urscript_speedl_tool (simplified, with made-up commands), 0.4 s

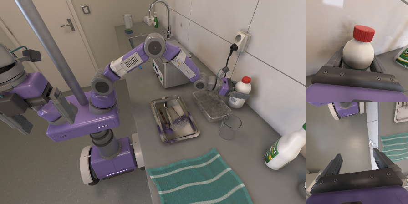R -280 256 213, 0 100 0, 97 0 23, 94. L 423 500 547, 95 18 -26, -26 0 -96, 72. Camera 598, -6 70 71, 100 8 0

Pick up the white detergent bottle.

right: speedl(in_tool([0.056, 0.053, 0.015, 0.00, 0.00, 0.37]), a=5)
right: rq_move(0)
left: speedl(in_tool([0.117, 0.008, -0.028, -0.04, 0.00, 0.00]), a=5)
left: rq_move(84)
